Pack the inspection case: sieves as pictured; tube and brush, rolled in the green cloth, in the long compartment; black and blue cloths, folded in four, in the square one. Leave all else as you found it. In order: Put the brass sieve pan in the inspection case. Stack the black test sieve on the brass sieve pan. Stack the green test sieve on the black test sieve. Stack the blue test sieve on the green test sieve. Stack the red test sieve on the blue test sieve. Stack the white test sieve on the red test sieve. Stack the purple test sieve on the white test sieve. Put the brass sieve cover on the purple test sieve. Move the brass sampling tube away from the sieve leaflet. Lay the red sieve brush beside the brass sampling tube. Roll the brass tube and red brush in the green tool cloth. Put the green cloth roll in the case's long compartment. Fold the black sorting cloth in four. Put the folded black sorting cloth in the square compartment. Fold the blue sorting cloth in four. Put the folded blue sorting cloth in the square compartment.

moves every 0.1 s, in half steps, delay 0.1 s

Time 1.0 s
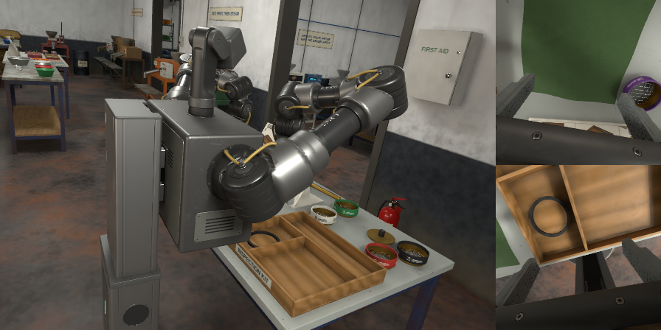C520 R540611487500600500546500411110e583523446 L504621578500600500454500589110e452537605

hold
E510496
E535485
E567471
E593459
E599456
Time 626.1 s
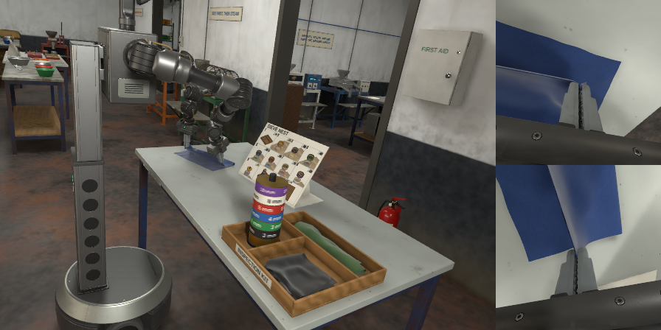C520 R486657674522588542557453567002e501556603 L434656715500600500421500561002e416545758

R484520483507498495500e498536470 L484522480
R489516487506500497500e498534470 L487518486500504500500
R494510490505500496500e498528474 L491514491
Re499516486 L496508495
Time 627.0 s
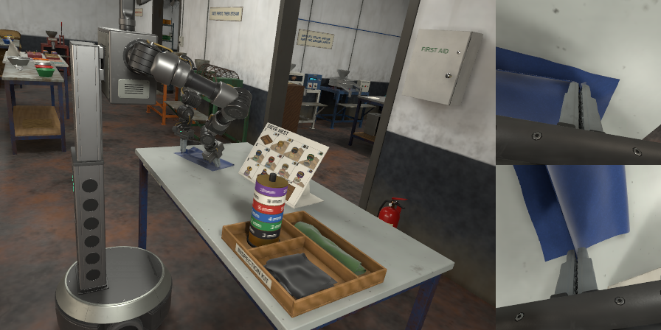C520 R483661671526584547555447565002e501565596 L431660711500600500422500563002e417551756

R495506493 L494508494
R493508492501500498500 L491512491500502500500
R493508492 L491512491500502500500
R493508492504500497500 L492514489500504500500
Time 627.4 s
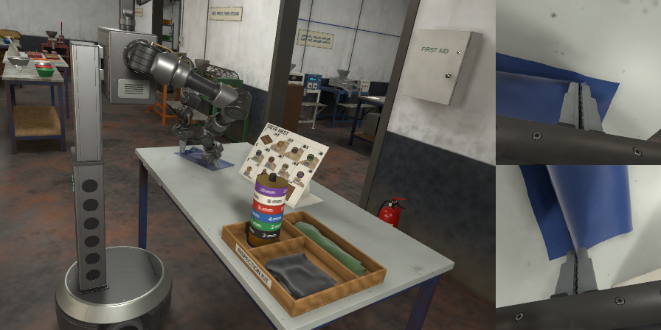C520 R482662669526584547554447565002e500565595 L430662710500600500423500564002e417552755

R492508489e497518480 L492514489
R493508492503500499500e495524475 L494514490500504500500
R494504494503500499500e496520478 L495512493
R497504496e496514486 L498512495
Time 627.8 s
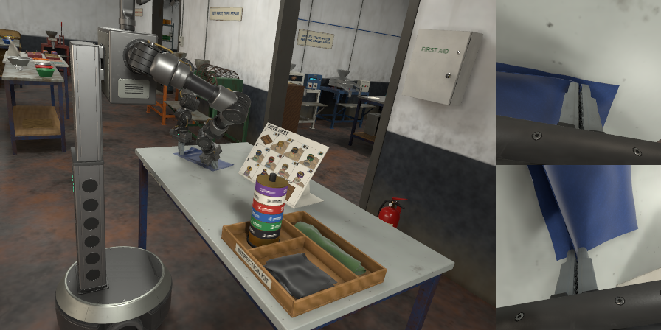C520 R481664668527583549554445564002e500570591 L428665708500600500425500566002e418555754

R498502499501500498500 L498510499500500500510
L496506503
L492502507500500500515
L492502507
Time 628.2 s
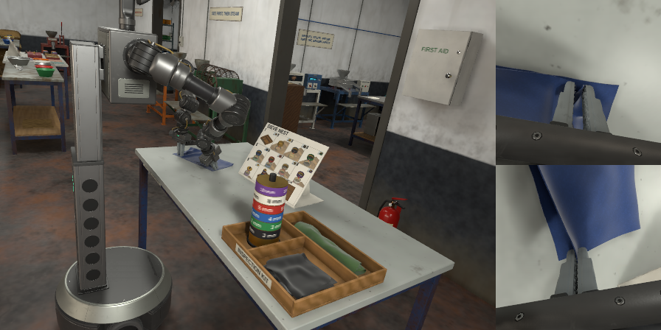C520 R481664667528583549554444563002e499570591 L428666708500600500425500566017e417556754

R500500500500500500509 L494502508500500500505
L494502506
R500500500500500500514 L494502506500500500506
R497496496 L492502507
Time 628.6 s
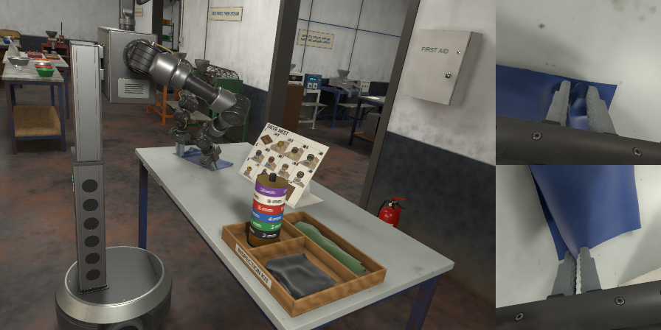C520 R481664667528583549554444563016e499570591 L427666709500600500425500566028e416556755

R495494493 L492502507500500500505
R493492492 L492502507
R492490489500500500504 L494502506500500500505
R491486486 L493502505
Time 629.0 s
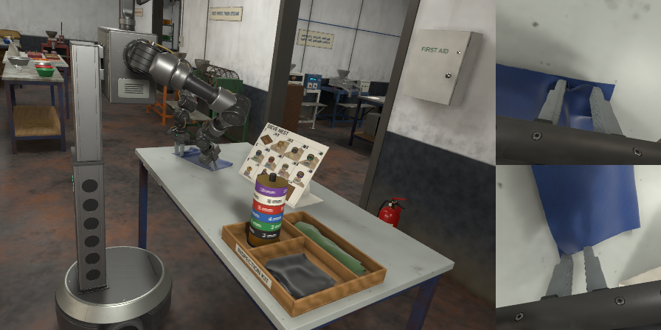C520 R480663666528583549554444563020e500570589 L426666710500600500425500566038e415556756

R489482483 L493502505500500500505
R489480483 L493502505
R487480482500500500504 L494502506502500501504
R487478482 L494502506
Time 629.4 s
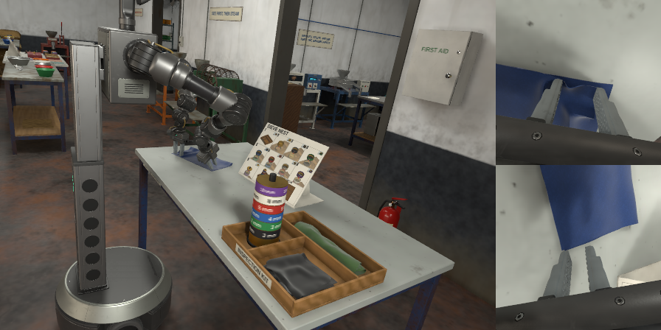C520 R477659662528583549554444563024e501568587 L424666711500600500425500566046e414556757

R491480484 L494502506
R494486490
hold
hold
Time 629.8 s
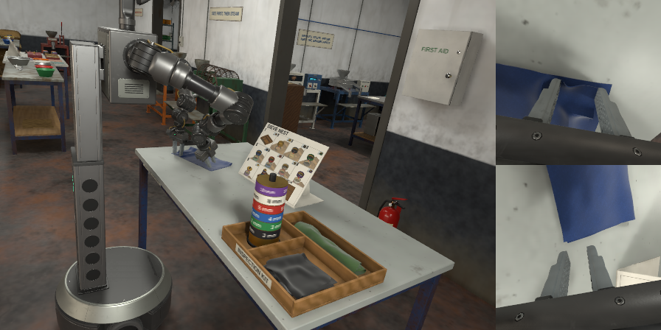C520 R476656660528583549554444563024e502567585 L424666712500600500425500566046e413556757

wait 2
R500498500 L499498502499500502497
R500496500 L499494502
R500496500499504502500 L499482502500500500500
R497500501498506504503 L502472501500498500500
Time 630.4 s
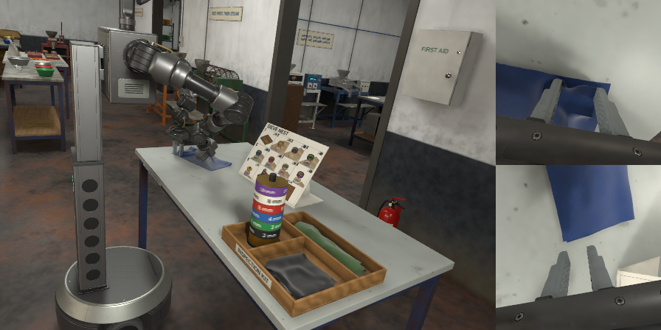C520 R476656660528583549554444563024e502567585 L424665712499600500425500566043e413554758

R496500500494510506500 L504468502500488500500
R496496498494514508504 L508474506500476500500
R498492499493516510500e497494530 L509480509500466500503e487494511
R498492499493518510500e498492533 L510486512500462500500e481504515
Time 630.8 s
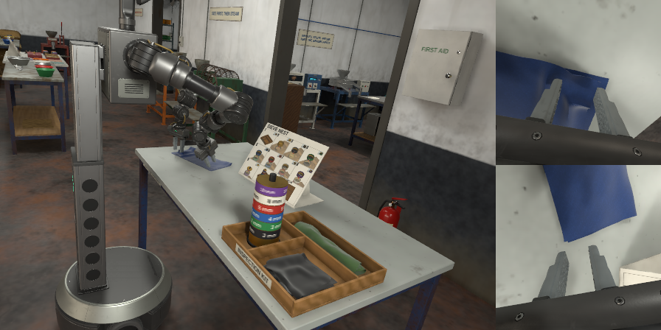C520 R475655660528585545560448561028e501567587 L424660712500600500420500560043e413551759

R497492501493518510500 L507488513500462500500e482504513
R496492503493518510503 L510488512500462500500e487496511
R498494499492516511500 L510486510500462500500e492494507
R496492498492516511500 L510486510500460500500
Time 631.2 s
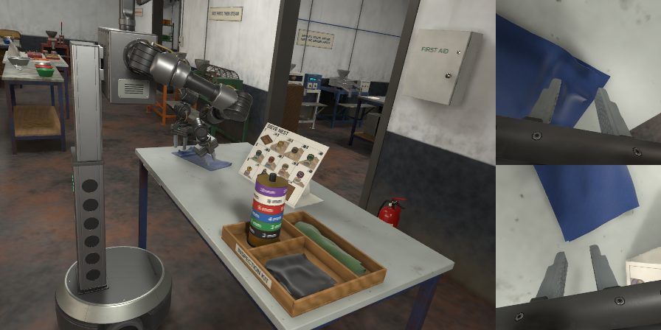C520 R475654660527589538570455556031e501566593 L426658715500600500408500538046e410551762

R496492498492518511500 L510486512500462500500
R495492502493518510503 L510486512500462500500
R496494500493518510500 L510486512502462501500
R496492500493516510500 L510488510502462501500
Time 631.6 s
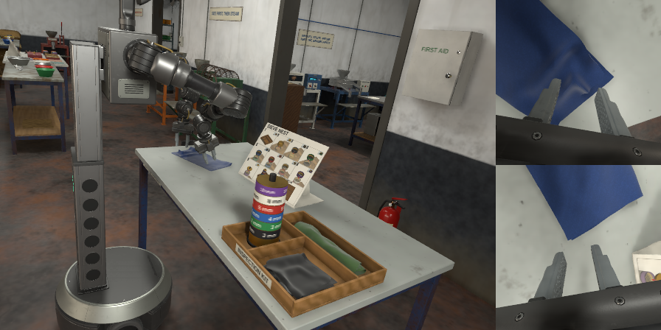C520 R474652660523593530580464548034e500564599 L428655717500600500400500509046e408549763

R495492502493516510500 L510486510500462500500
R494494503493518510503 L510486512500462500500
R489496508494520508500 L512488511500462500500
R487498511494520508500 L515490510500462500500
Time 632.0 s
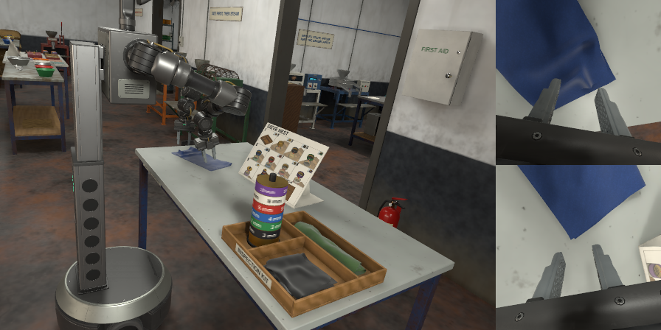C520 R473651660521595524586471541037e499563602 L430652719499600500401499486046e407548764

R487498511495520509500 L519492508500462500500
R486498513495518509500e490490531 L526494507500462500500
R487500511496518507500e491484534 L531496505500462500500
R486500513496520507504e489480537 L531496505500460500500
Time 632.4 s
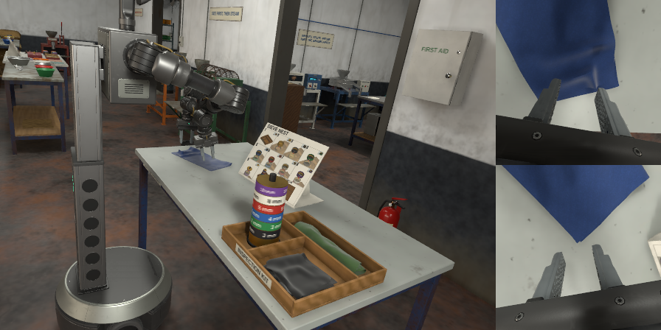C520 R470650663517597517593478529037e497561610 L435651721500600500409499458046e408548764

R486500513496520507500e490486531 L528496506500462500500
R485498515496520507505e490484531 L531496505500462500500
R484498512496518507500e489488528 L529496504502462501500
R484498512495518509500e489484528 L531496505502462501503
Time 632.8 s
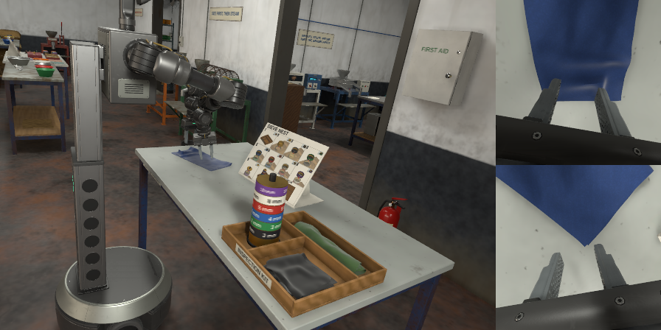C520 R468651665515598513597483518042e495559615 L440650722499600499421499439046e409548763

R486498513495520509500e489490526 L531496505501462498500
R488498514496520507503e489496521 L531496505501462498500
R485498515496520507500e490490524 L530496507500460500500
R484498512496518507500e488484527 L531496505500462500500
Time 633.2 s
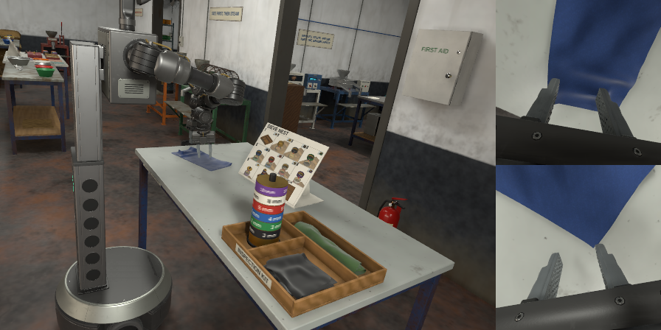C520 R465650668511599509599488505045e493557619 L446649723500600500440500420049e411548761

R486498513496520507500e490484524 L531496505500462500500
R484498514495520509503 L531496505500462500500
R484500512495520509500 L531496505500460500500
R486498513495520509500 L529496504500460500500
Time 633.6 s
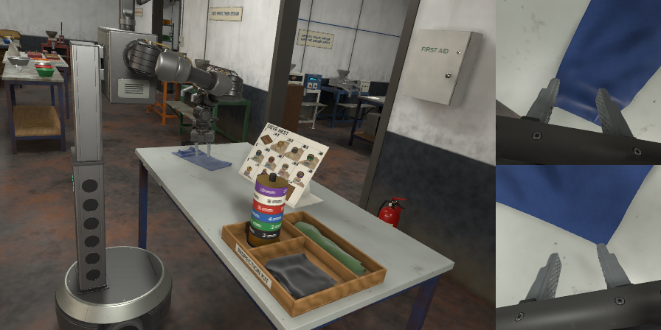C520 R462650671506600504599494491048e490555625 L453648724499600499466499406049e414549759

R485498515496520507500 L526498502502462501500
R485498515496518507500e488496518 L523500499502462501500
R483500516497518505500e488494518 L519502490501462503500
R484498517500520504503e489496517 L516502486498462504500
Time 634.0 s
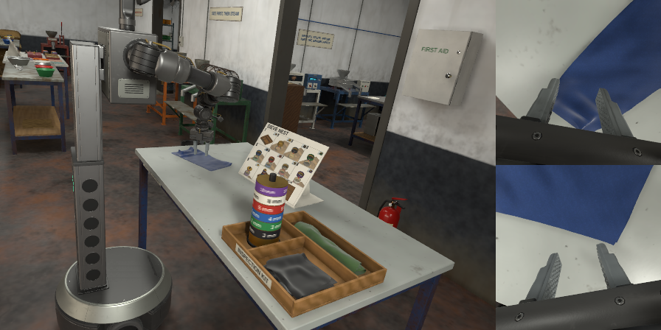C520 R459650674502600501598499478048e488555628 L458648724499600500492500400049e417550756

R483500518502520501500 L515502485498462504500
R482502522503520499500 L515504485498462504500
R481502524504520497500 L515504485500462504500
R481502524505522498500 L514504487500462504500
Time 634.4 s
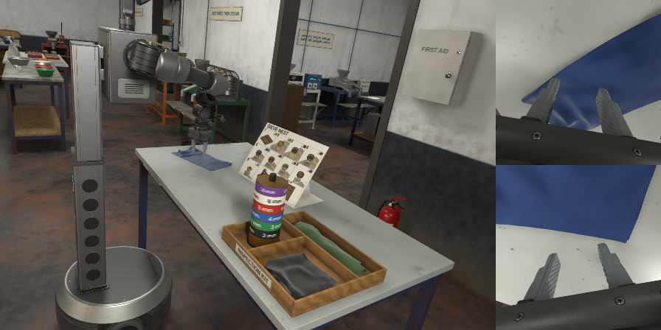C520 R456650677501600501594500466051e486556630 L461649722497600498515499401049e418552754

R481500524505520498500 L515504485498462504500
R482502522505520498500 L515504485498462504500
R481502524504520497500 L516504483498462504500
R479502523504522497500 L515504485500462504500
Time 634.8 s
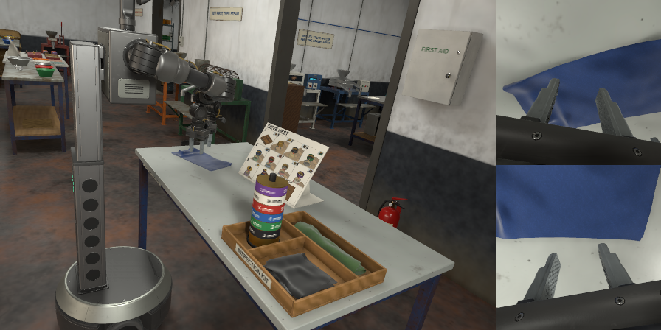C520 R453650681503600504589500453051e483558633 L463650719495600496540498408049e421555751

R480502525504522497500 L515504485500462504500
R481502524504520497500 L515504485500462504500
R484500521504518497500 L515502485498466504500
R486500518504516497500 L511502488499472502500
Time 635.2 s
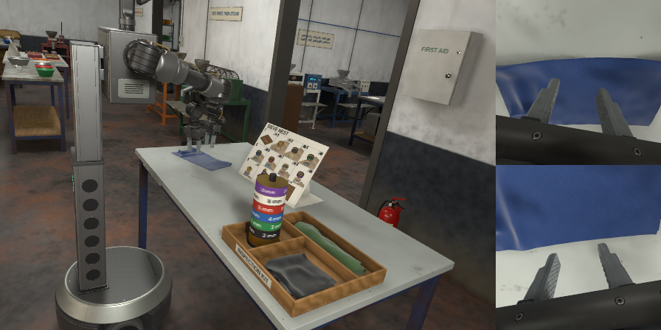C520 R449651686505600506581499441051e478560637 L466650716493600494562500421049e423557747

R489500512504512497500 L507502490499478502500
R491502509503508499500 L506502494499484502500
R495500504 L504500497
hold
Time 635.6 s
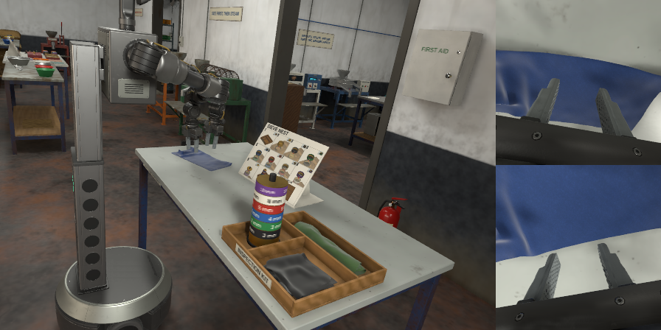C520 R446651689507599507575500434051e476561639 L468651714492599492574500433049e424559745

hold
R500520504500500500477 L502520505501500498478
R499540506500500500460 L504540514501500498460
R500554509500500500460 L505554516500500500460
